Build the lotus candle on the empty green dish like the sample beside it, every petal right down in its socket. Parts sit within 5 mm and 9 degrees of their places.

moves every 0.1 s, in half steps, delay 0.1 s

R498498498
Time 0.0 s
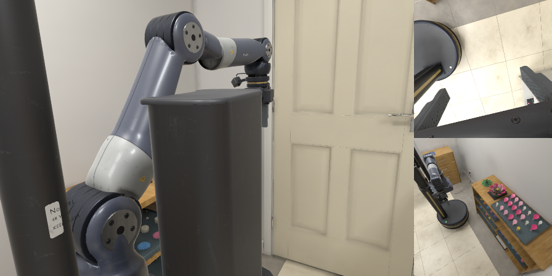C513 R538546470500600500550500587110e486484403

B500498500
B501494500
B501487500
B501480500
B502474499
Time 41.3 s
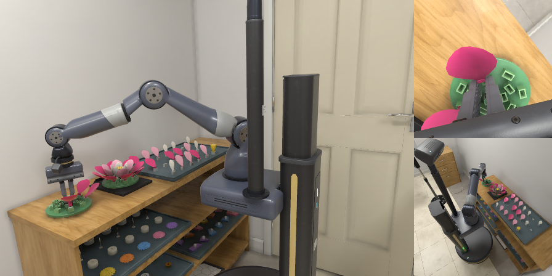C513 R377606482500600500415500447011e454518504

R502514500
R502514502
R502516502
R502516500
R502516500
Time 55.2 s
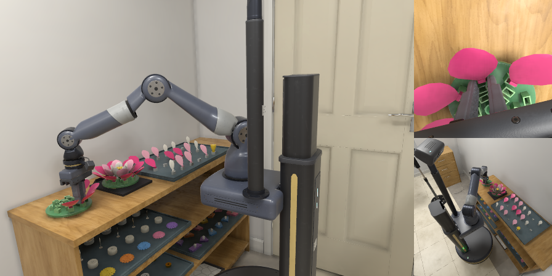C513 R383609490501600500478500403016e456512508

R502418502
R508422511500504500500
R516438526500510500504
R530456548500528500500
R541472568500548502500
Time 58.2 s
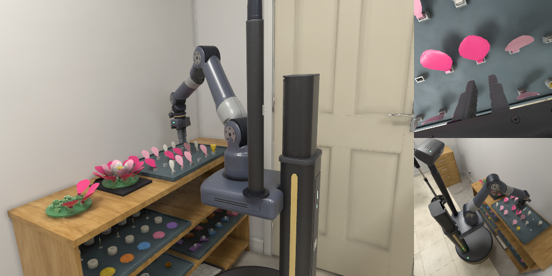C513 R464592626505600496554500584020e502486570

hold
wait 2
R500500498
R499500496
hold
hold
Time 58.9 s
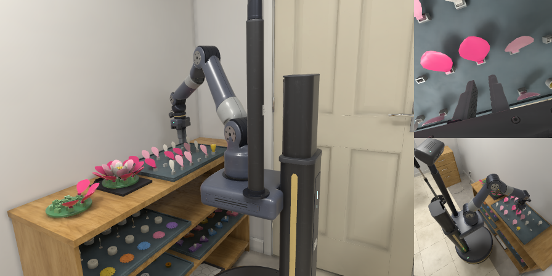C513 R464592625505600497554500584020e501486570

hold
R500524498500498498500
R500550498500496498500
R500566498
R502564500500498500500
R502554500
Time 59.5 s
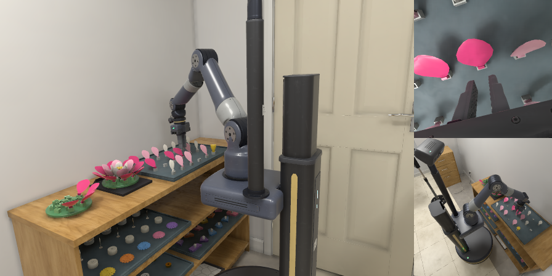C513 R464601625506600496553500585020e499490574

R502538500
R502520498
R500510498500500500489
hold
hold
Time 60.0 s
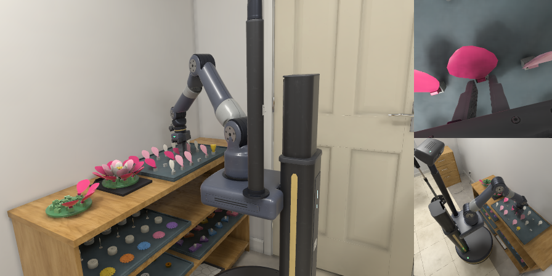C513 R464610625507600496552500585018e496494577

R502498498500500500496
R502496498
R502484498
R502468498
R502446500
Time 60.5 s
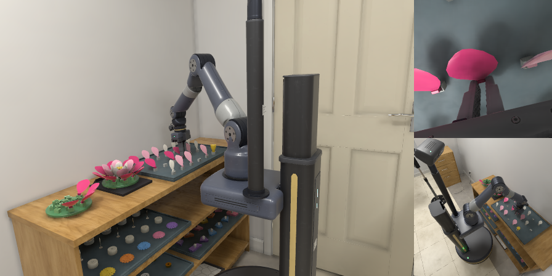C513 R464609625507600496552500585011e496493577

R500428498
R493416491
R482414478500502502500
R469430458500504502500
R452454441500508500500
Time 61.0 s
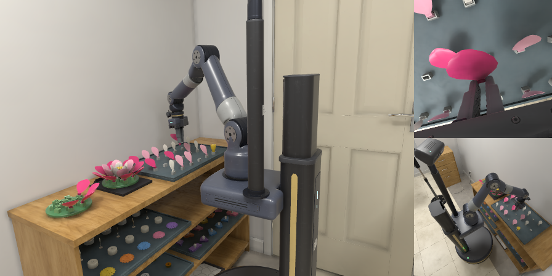C513 R461588622506600497553500585011e501486569

R435476421500510500500
R423490407500512502500
R420496401500512502500
R418500402500512502500
R420500403500512502500
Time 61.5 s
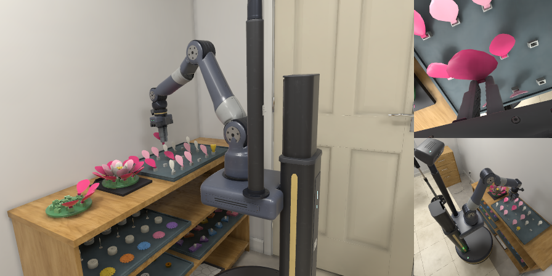C513 R441584599505600497561499579011e496482557

R420500403501514504500
R418500402501514504500
R418498402500512502500
R420498403500512502500
R420500403500512502500
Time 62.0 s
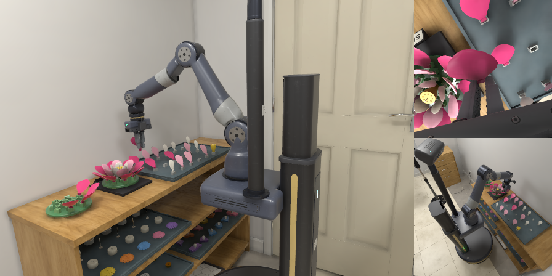C513 R415584569503600498571499570011e483485544

R420500403500512502500
R420500403500512502500
R420498403500512502500
R420498405501514504500
R418502402501514504500
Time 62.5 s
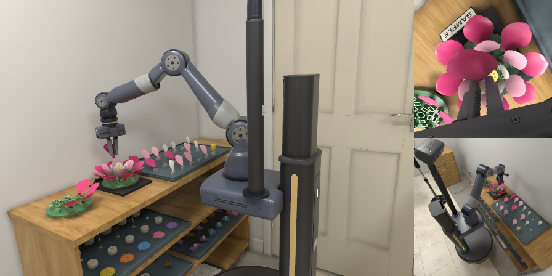C513 R393584543501600499579499561011e470494534

R420504405500512502500
R430510414500510502500
R440514426500510502500
R455514446500508502500
R472510466500506502500
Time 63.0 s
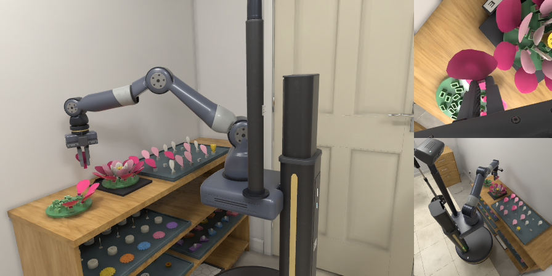C513 R375587522501600500585499553011e458506525

R489504483
hold
hold
hold
R502498502
B500505500
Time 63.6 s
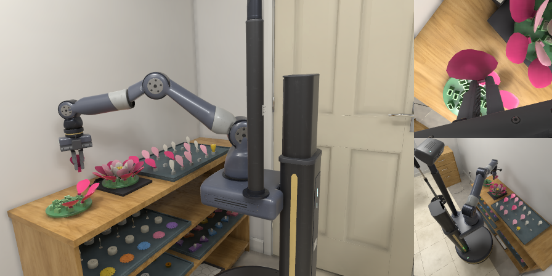C513 R372588519500600500586500551011e455511523

B500517500
B501530499
B501536499
B501530499
B500515500
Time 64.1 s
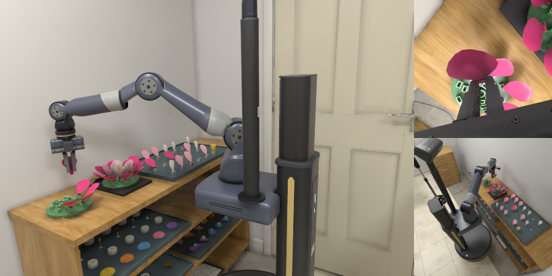C513 R366588510500600500586500551011e449511514

hold
hold
hold
hold
hold
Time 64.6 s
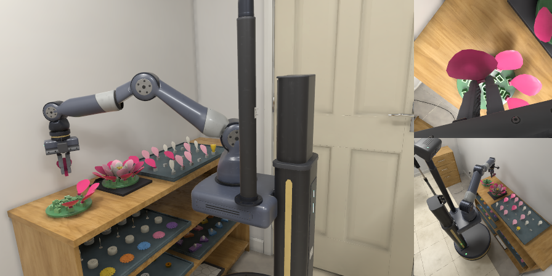C513 R364588508500600500586500551011e447511511

hold
R502500498
R501504492
R502512488498498498500
R502518486498496498500
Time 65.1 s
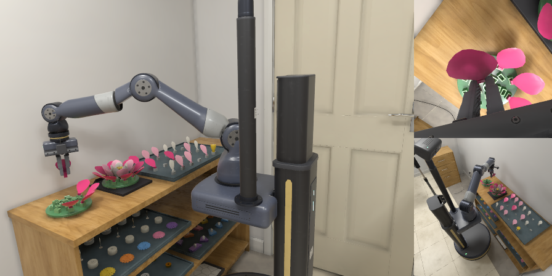C513 R364589506500600500586500551011e447512510

R500520488
R500514490498498500500
R501506496
hold
hold
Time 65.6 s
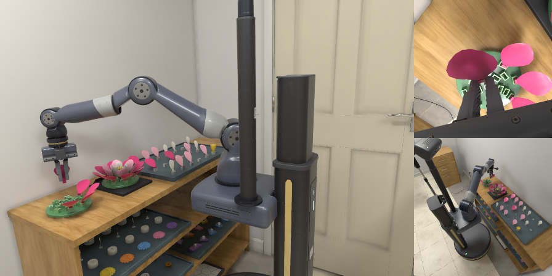C513 R364593504501600498585500553011e445514509

hold
hold
R504498501
hold
hold
R504498501
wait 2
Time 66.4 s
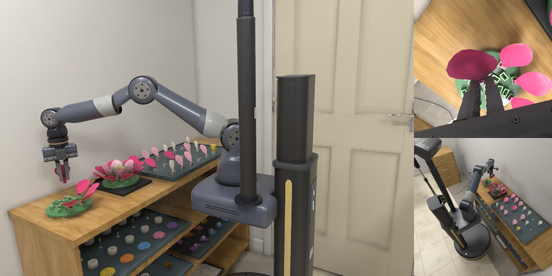C513 R364593504501600498585500553011e446514510

R502520502
R502542500
R502552500
R502546500
R502532502
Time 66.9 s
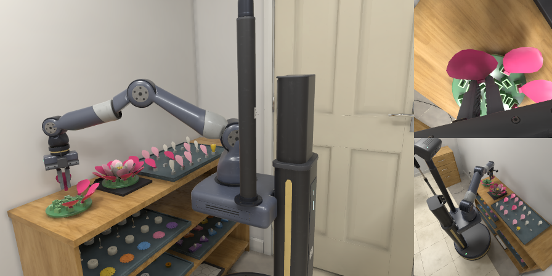C513 R364603504501600498585500553011e444517509

R502520502
R502514500
R502512500
R502514500
R504516501
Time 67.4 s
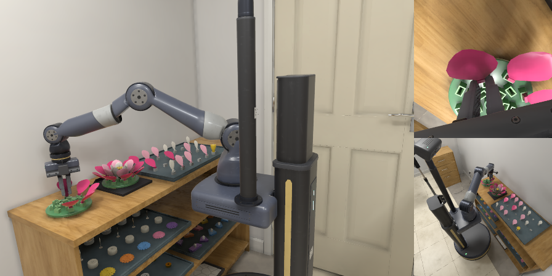C513 R364608504501600498585500553011e443519509

R504516501
R502514502
R502510502
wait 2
R504502501
R504498501500500500510
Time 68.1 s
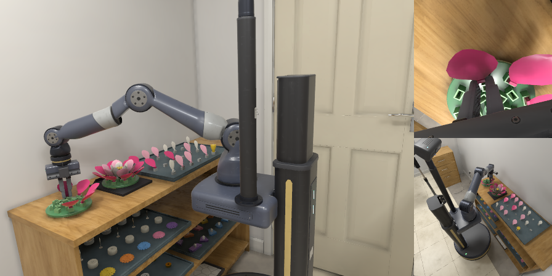C513 R364610504501600498585500553011e442520509

R504496501500500500506
hold
hold
R502494502
R502480502
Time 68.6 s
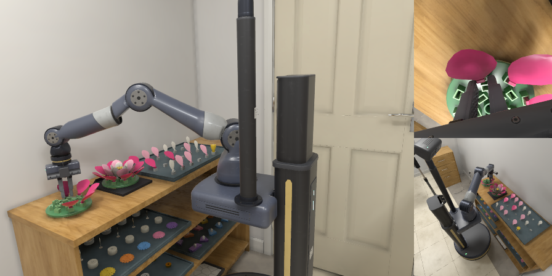C513 R364610504501600498585500553017e442520509

R502462500
R502436500
R502418502
R508420511
R514436524500498500503
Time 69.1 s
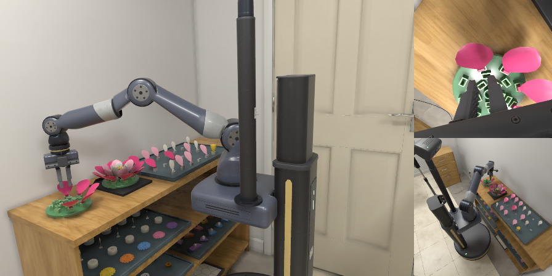C513 R364598504500600498585501553017e445515510

R523456543500494500500
R534470563498492500500
R546484584498490498500
R552492599500486498500
R555496605500486498500
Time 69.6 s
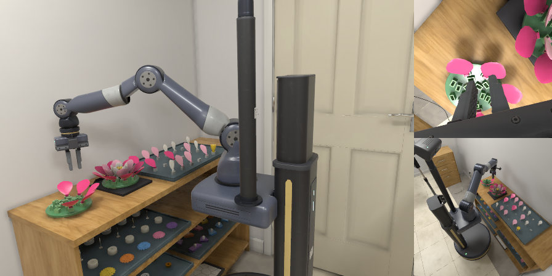C513 R373587521501600497581501559020e454502519

R557498604500486498500
R557500604500486500500
R555498607500486500500
R555496605498486498500
R555498605500484498500
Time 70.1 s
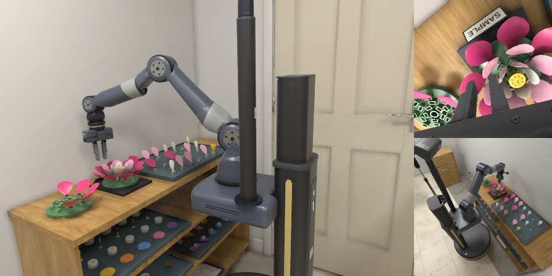C513 R386586547502600497573501569020e461496530

R555498607500484498500
R555500605500486498500
R557502604500486498500
R554504601500486500500
R549512595500488500500
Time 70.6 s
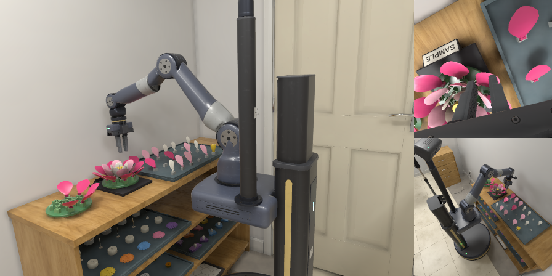C513 R401587575504600496562500578020e468494542

R543518580500488498500
R531520558502490498500
R520514537502494500500
R511508519
hold
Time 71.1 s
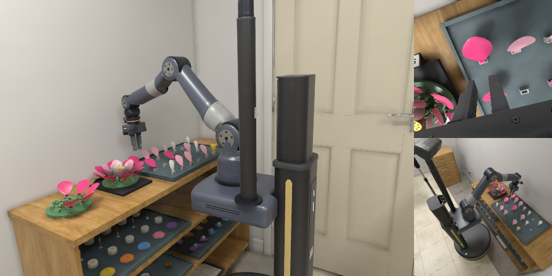C513 R411591594505600496554500584020e471497552

hold
hold
hold
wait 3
R503504493500498500500
R505512491500496500500
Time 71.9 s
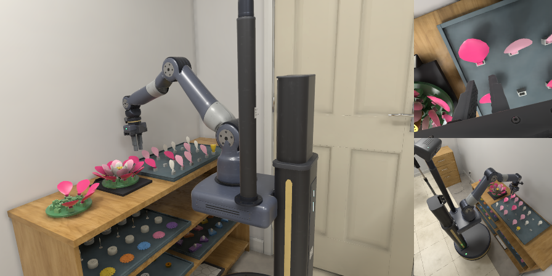C513 R412592595505600497554500584020e471497552

R503528493500496500500
R502544498
R502556500
R502560500
R502552500500500500500
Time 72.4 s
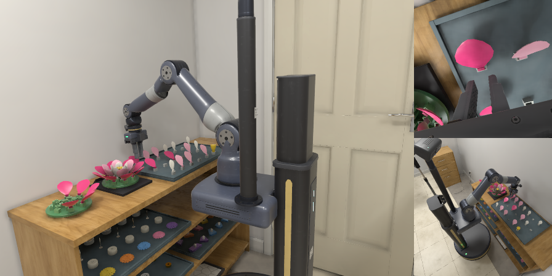C513 R412603594506600497552500585020e469500554

R502536500
R502520500
R502510500500500500489
hold
hold
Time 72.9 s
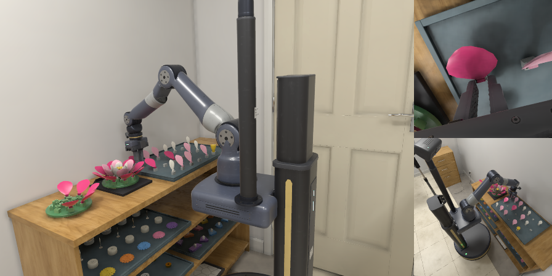C513 R412610594506600496552500585013e466504556

R502498500500500500496
R502496498
R502486498
R502470500
R502446500
R502428498
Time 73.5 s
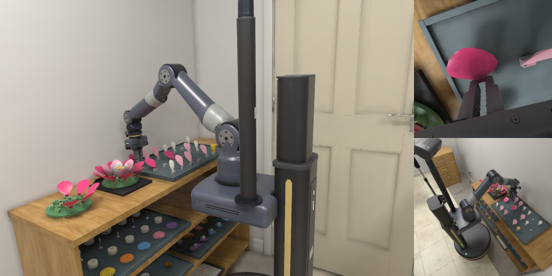C513 R412606594506600496552500585011e468501554

R496414488
R488412476
R477430455500496502500
R465456433500494502500
R453474408500492502500
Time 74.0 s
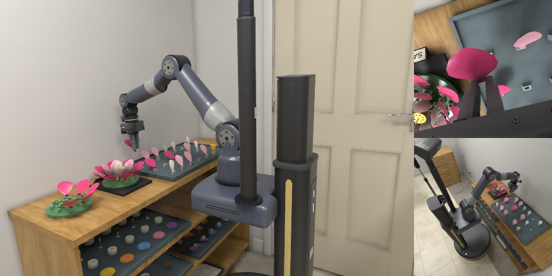C513 R409587588506600497551500586011e471495548

R447488393500490502500
R444496387500488502500
R442500388500488502500
R442500388501490504500
R442498386501490504500
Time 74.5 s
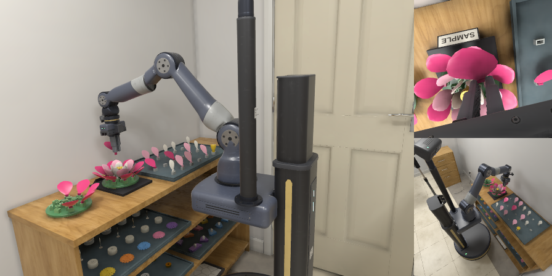C513 R392584557504600498542500591011e464494532

R442498390500490502500
R442498386500488502500
R442498388501488504500
R444498389499490504500
R444504387498490502500
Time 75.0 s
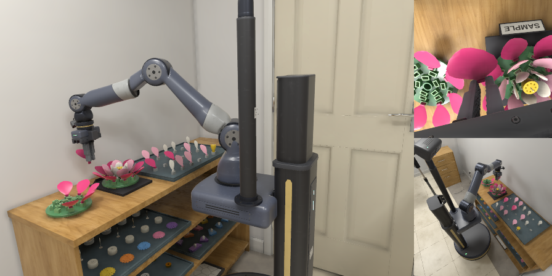C513 R377584529502600500533499594011e456500521

R444512391500490502500
R448524401501490504500
R456534414499490504500
R468534436498492502500
R480528461
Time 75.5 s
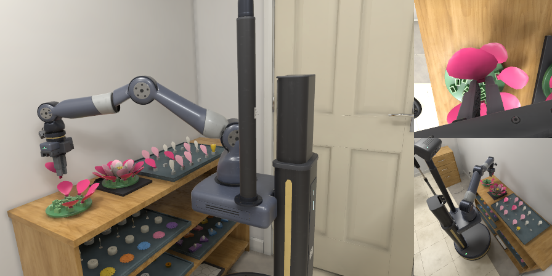C513 R361590500500600500524500597011e443519506

R493516481
hold
hold
hold
hold
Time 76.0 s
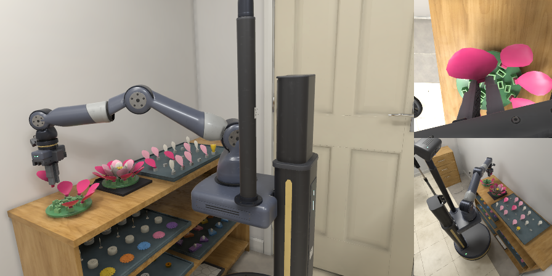C513 R359593496500600500523500597011e442521505

hold
hold
R503496504
hold
R502498502
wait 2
R502520500500498498500
R502542498
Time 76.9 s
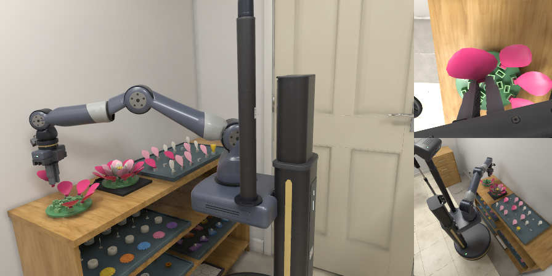C513 R359593496500600500523500597011e442521505

R500554498500500498500
R502546500
R502534502
R502518502
R502512502
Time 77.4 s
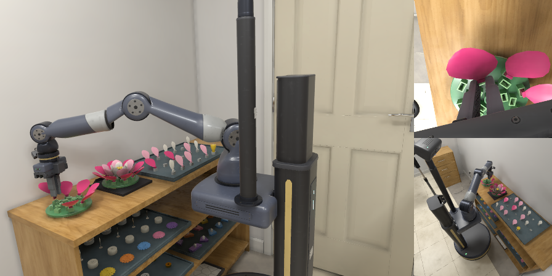C513 R358605496502600499522500598011e440527505

R502514500
R502516500
R502516500
R502516500
R502514500
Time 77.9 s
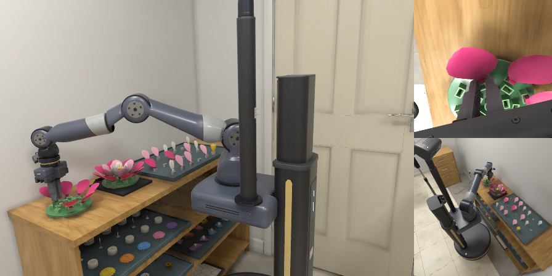C513 R358609496502600500522500598011e439529505

hold
hold
R502502502
R502498502500500500510
R502498502500500500506
hold
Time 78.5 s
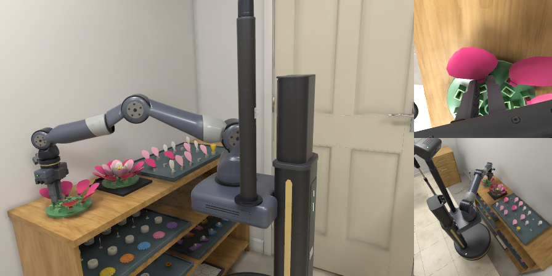C513 R358610496502600500522500598019e439529505

hold
R502494502
R502480502
R502460500
R502434500
R504418501
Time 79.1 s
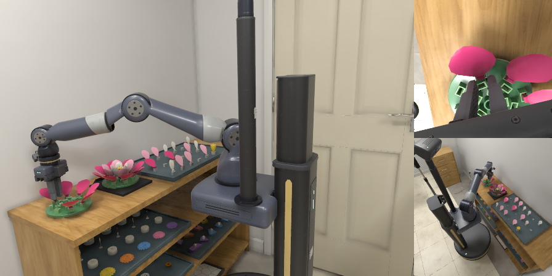C513 R358606496502600500522500598017e439527505

R512420510
R520436521500500500503
R534456539500502500500
R549470557500506500500
R564484575500508498500
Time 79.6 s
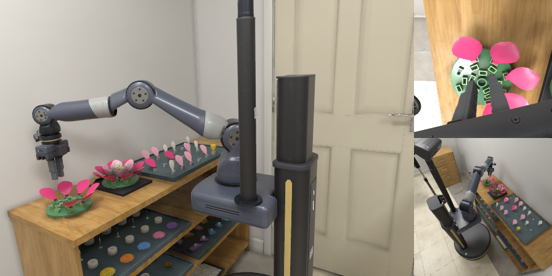C513 R362589501501600500523500597020e445515508

R577492591500508498500
R582496596500508498500
R582496596500508498500
R582500594500508498500
R582500596500508498500
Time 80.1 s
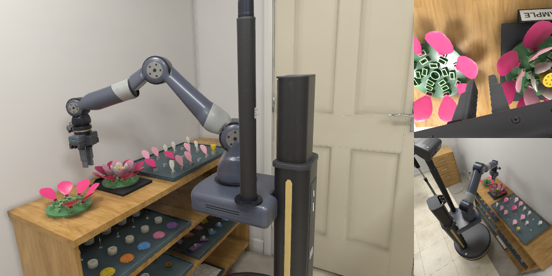C513 R382586524502600499530500595020e459496519

R582498596500508498500
R582498596500508498500
R582498596502508500500
R580498597502508500500
R582498596500508498500
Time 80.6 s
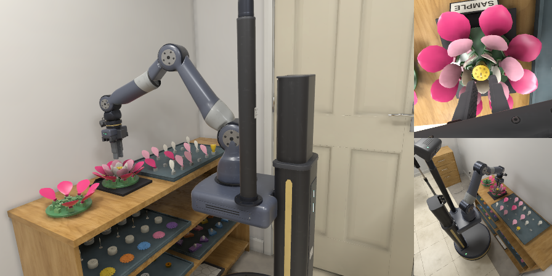C513 R404587550503600498537500593020e473486530

R582498596500510498500
R580498595500510498500
R580500595500508498500
R580500595500508498500
R580498597502508498500
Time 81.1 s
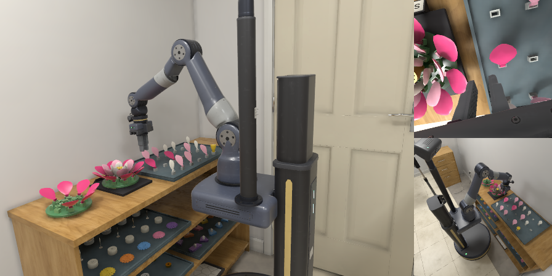C513 R426587576504600497545501589020e484482540

R580502595502508498500
R577506593500508498500
R570514584500508498500
R562518573500506500500
R547518553502504500500
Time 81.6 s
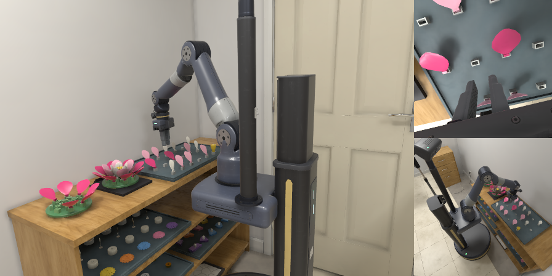C513 R447588601505600496552501586020e492483551

R530516536502504500500
R513508516
R505502503
hold
hold
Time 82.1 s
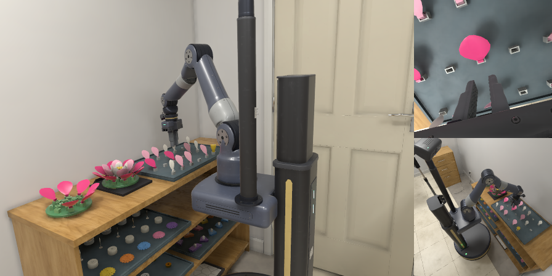C513 R455592610505600496554500584020e493485556

hold
hold
R500500498
hold
R500500498
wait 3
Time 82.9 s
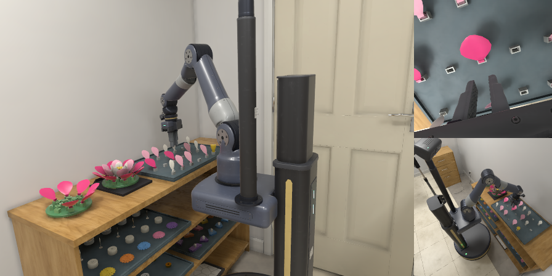C513 R454592610505600497554500584020e493485556

R500524500500498498500
R500552502
R500564502500498498500
R500564500
R500554498
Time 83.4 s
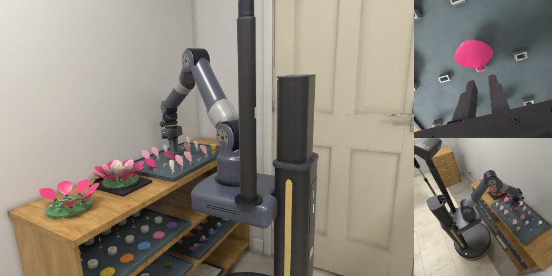C513 R454603610507600496553500585020e490489560

R502536500
R502520500
R502510500502500502489
hold
R500498500500500500500
